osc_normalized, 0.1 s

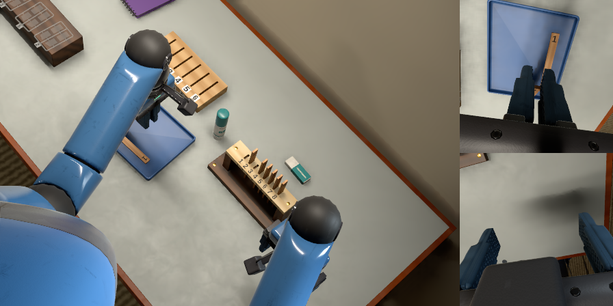R 519 7 939, 0 0 -100, 0 -100 0, 94. L 510 404 899, 1 0 -100, -99 -13 -1, 12. Camera 89 -141 2132, 36 28 -89, 77 -62 12

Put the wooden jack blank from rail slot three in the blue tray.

[0.000, 0.000, 0.000, 0.000, 0.000, 0.000, -1.00, 0.006, -0.003, -0.051, 0.000, 0.000, 0.000, 0.79]
